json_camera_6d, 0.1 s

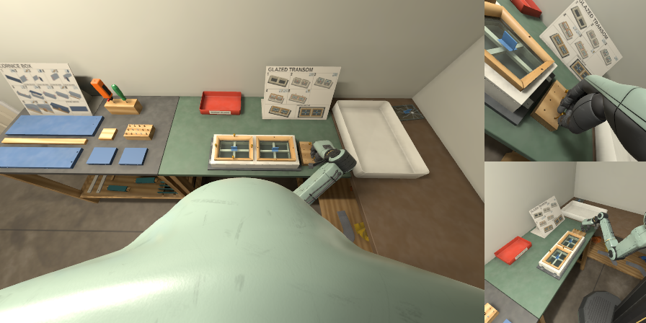R 389 -20 856, 17 40 90, 0 -91 41, 1, tips 19 46 148, 31 67 150, 8 65 149, -13 49 70. Base. Head 0 62. Camera 814, 0 -47 -88
{"arm": {"position": [0.389, -0.020, 0.856], "rotation": [-0.985, 0.075, 0.158, -0.004, -0.913, 0.408], "gripper": 0.001, "thumb": [0.019, 0.046, 0.148], "index": [0.031, 0.067, 0.150], "middle": [0.008, 0.065, 0.149], "ring": [-0.013, 0.049, 0.070]}, "base": [0.000, 0.000, 0.000], "head": [0.001, 1.081]}

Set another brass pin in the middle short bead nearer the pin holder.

{"arm": {"position": [0.375, -0.036, 0.832], "rotation": [-0.985, 0.075, 0.157, -0.004, -0.913, 0.408], "gripper": 0.000, "thumb": [0.020, 0.052, 0.147], "index": [0.030, 0.063, 0.148], "middle": [0.007, 0.062, 0.148], "ring": [-0.013, 0.051, 0.070]}, "base": [0.000, 0.000, 0.000], "head": [0.000, 1.081]}
